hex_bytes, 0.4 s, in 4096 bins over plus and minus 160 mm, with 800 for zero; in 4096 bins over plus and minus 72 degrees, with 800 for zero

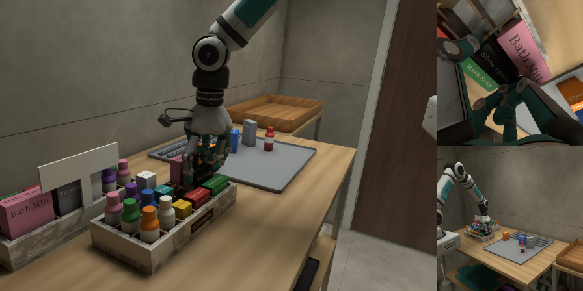R -15 275 650, -1 100 2, 49 -1 87, 58, tips 0 -72 146, -21 7 91, 12 16 148, -11 15 147, 14 4 118. Base. Camera 354, 1 32 95, 100 -5 0

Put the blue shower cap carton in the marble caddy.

8008008008008008009238007F48018008008008188277FC7F481A7FD800800800800800800
